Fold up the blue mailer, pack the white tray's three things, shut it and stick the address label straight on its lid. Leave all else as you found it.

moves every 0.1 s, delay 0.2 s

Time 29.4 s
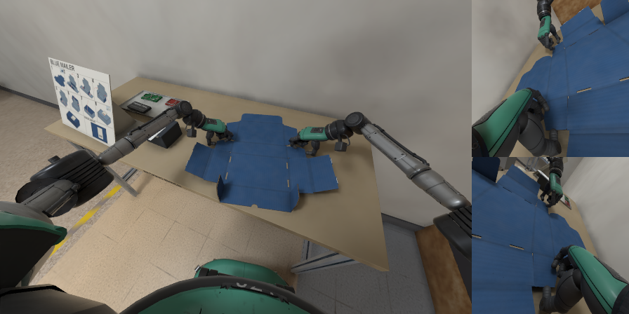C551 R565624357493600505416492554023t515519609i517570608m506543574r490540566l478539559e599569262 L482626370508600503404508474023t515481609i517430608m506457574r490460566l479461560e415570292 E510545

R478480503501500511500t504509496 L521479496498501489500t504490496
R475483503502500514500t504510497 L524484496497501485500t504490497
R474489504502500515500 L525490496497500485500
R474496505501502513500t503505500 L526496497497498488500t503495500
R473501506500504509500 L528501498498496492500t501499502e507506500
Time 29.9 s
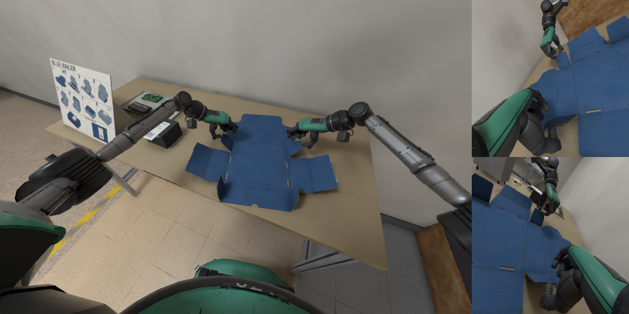C551 R557613358479598507418479554015t518527603i517570608m506543574r490540566l478539559e598570263 L490614369522597500406522474015t518473603i517430608m506457574r490460566l479461560e416571293 E510545

R473508507498509502500t500498503 L528508499498491499500t500502503
R472514508497513495500t499497503 L528514500498487505500t499504503
R476517507496515491500t498496502 L526517500499485509500t499504502
R479519506496515490500t498496502 L522520500499484511500t498504501
R483522505497516491500 L518522500500484510500t498503501
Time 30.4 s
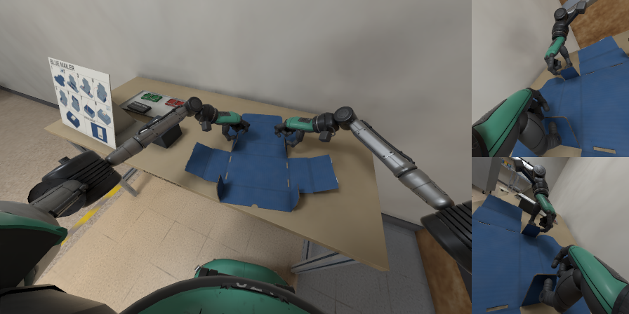C551 R544616361476597508428476565014t519528605i517570608m506543574r490540566l478539559e595572263 L504617368526597500411524461014t519472605i517430608m506457574r490460566l479461560e420572293 E510545

R486522505498515492500t499497501e493499505 L515522501500485508500t498503501
R492515503499510495500 L508515501501490505500
L503506500
hold
hold
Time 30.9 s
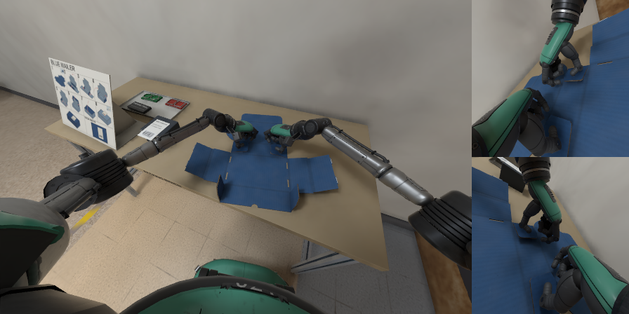C551 R538626364490599507442488581019t517523607i517570608m506543574r490540566l478539559e592572266 L511627368512599504420512442019t517477607i517430608m506457574r490460566l479461560e425573295 E510545

hold
R507483499 L492482501
R515466498 L484464502
R519455497 L479453501t500499500
R516459493500499500500t500498500i500503500 L480458495500501500500
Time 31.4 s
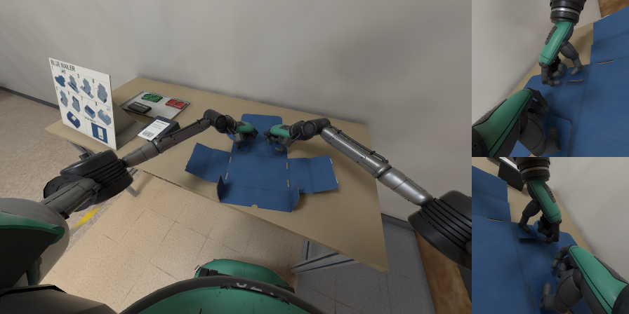C551 R539622363490599507442488581019t517523607i517570608m506543574r490540566l478539559e595570265 L509623368512599504420512441019t516477607i517430608m506457574r490460566l479461560e421571295 E510545

R505470486500493499500t499495500i499505500 L482472480501507502500
R494483478499487498500t500498500i500502500 L484486465502514503500i500501499
R485493473499484497500t499494501i499505500 L485497454503517504500t500499500i500501500e469493485
R482495471499483497500t500498500i500502500 L485498452503518504500
R480496470499482497500t499493505i499507505 L485498451502518504500t500497499i500503499r500500499l500500499
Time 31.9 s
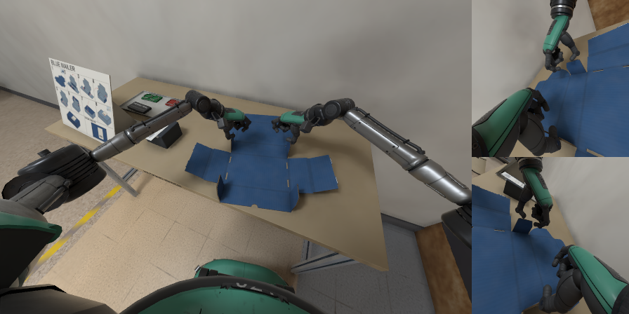C551 R542607357491599507433489573024t516519607i516574608m506543574r490540566l478539559e601566262 L499608359510599506413512452018t516476607i517430608m506457574r490460566l479461560e408566291 E510545

R481496470498482497500t500497504i500502502e503496499 L486499450502518504500t500498500i500501500r499500500l501500500
R480496470498482497500t499494506i499506506e502496501 L486499450502518504500t500499499i500502499r500500499
R479496471498482497500 L486499450503518504500t501500500i500500501r500500501
R478496471499482498500t499494508i499508511 L485499451503518504500t500499499i500502499r501500500
R478495471499482498500i500504507 L485500450502518505500t500499500i500501500
